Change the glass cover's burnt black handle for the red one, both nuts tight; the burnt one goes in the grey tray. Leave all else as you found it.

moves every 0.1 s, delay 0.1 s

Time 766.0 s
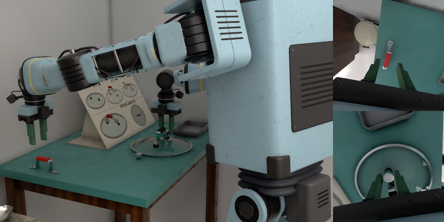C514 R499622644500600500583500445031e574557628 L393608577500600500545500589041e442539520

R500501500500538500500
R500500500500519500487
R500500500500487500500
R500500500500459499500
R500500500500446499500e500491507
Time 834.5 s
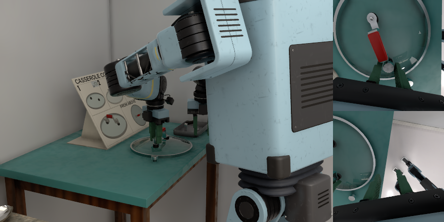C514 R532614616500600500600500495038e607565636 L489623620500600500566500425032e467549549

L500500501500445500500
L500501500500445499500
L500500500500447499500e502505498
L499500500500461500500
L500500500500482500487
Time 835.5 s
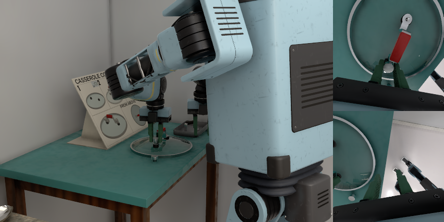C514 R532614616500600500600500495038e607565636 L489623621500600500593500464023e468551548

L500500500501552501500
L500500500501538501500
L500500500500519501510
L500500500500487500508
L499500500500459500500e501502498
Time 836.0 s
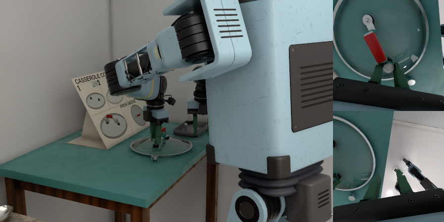C514 R532614616500600500600500495038e607565636 L489623621500600500554500416031e467549549

L499500500500447500500
L500499501500445500500
L501501500500444499500
L500500500500447499500e501505498
L499500500500462500500
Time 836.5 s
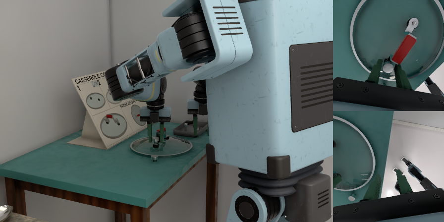C514 R532615616500600500600500495038e607565636 L489623621501600500600499499031e468552548

L499500500500482500487
L501501500500513500500
L500500500500541501500
L500500500500553501500
L500500500500555501500e497492503
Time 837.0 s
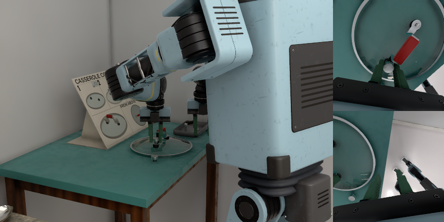C514 R532614616500600500600500495038e607565636 L489623621500600500599500484023e468552548

L500500500500556501492
L500500500500553501500
L500500500500538501500
L500500500501518500510
L500500500501487500508
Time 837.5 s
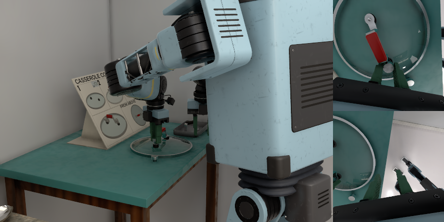C514 R532614616500600500600500495038e607565636 L489623621500600500553499415023e467549549

L500500500500459500500e501502499
L500500500499447500500
L499500501500445500500
L500501500500444500500
L500500500500447499500e501505498
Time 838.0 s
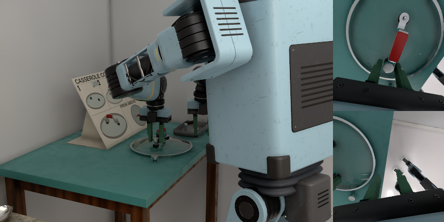C514 R532614616500600500600500495038e607565636 L489623621500600500598500478031e468551549

L500499500500462499500
L499500500500482500487
L500501500500513500500
L501500500500541500500
L500500500500553501500
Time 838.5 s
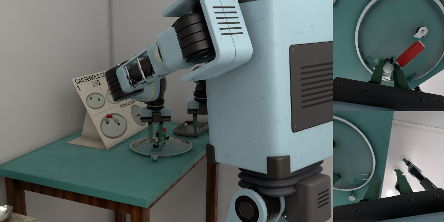C514 R532614616500600500600500495038e607565636 L489623621500600500600500505023e468552548

L500500500500556501500e497492503
L500500500501556501492
L500500500501553501500
L500500500500538501500
L500500500500518501510
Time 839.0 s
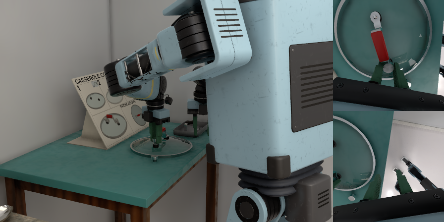C514 R532614616500600500600500495038e607565636 L489623621500600500559500419023e467549549

L500500500500487500508
L500500500500459500500e501502499
L499501500500447500500
L500500501500445500500
L500500500500444499500
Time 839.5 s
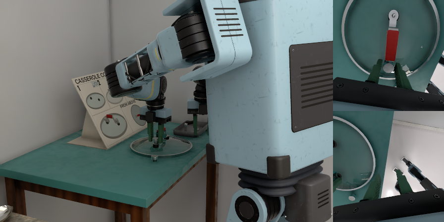C514 R532614616500600500600500495038e607565636 L489623621500600500591500458031e468550549

L500500500500447499500e501504498
L499500499500461500500
L500500500500478500500
L500501500500490500500
L500500500
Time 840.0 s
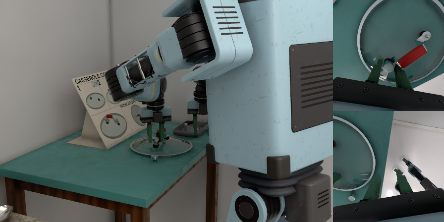C514 R532614616500600500600500495038e607565636 L489623621500600500596500527031e468552548

hold
hold
L500500500500524500487
L500500500500547500500
L500500500500555500500
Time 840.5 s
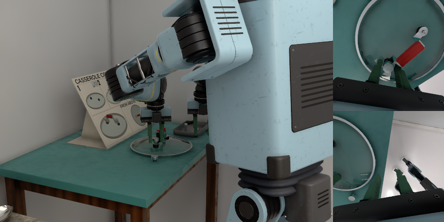C514 R532614616500600500600500495038e607565636 L489623620500600500600500505024e468552548

L500500500500555501500e498492503
L500500500500555501500
L500500500500553500492
L500500500500539500500
L500500500500518500510
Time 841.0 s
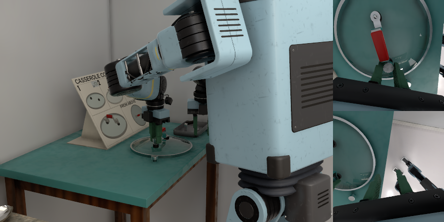C514 R532614616500600500600500495038e607565636 L489623620500600500558500419023e468549549

L500500500500486500508
L500500500500459500500e500502500
L500501500500447500500
L500500501500445500500
L500500500500445499500
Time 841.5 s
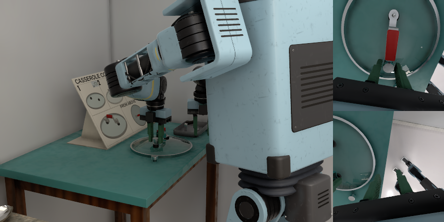C514 R532614616500600500600500495038e607565636 L489623621500600500591500458031e468550549

L500500500500447499500e502505498
L500500500500461500500
L500499500500482500487
L500501499500514500500
L500501500500541500500
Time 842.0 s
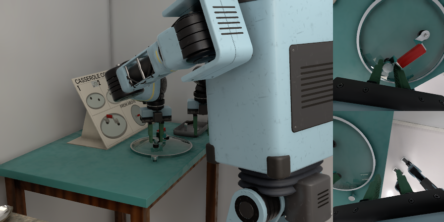C514 R532614616500600500600500495038e607565636 L489623621500600500598500521024e469552548

L500501500500553501500
L500501500500555501500e497492503
L500500500500556501492
L500500500500553501500
L500501500500538501500
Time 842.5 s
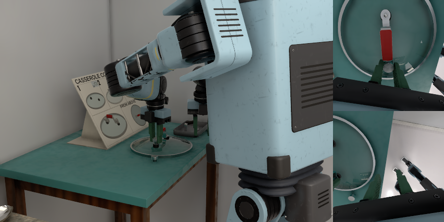C514 R532615616500600500600500495038e607565636 L489623621501600500571500430023e467549549

L499501500500518501510
L499501500500487500508
L500500500500459500500e500502499
L500500500500447500500
L500499501500445500500
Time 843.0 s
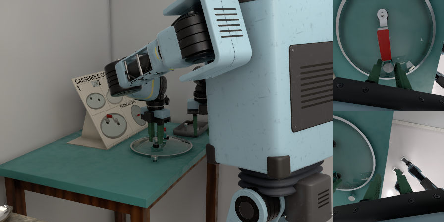C514 R532614616500600500600500495038e607565636 L489623620500600500580500441031e467549549

L500500500500444500500
L500500500500447500500e502505498
L500501500500462499500
L500500501500482500487
L500500500500513500500
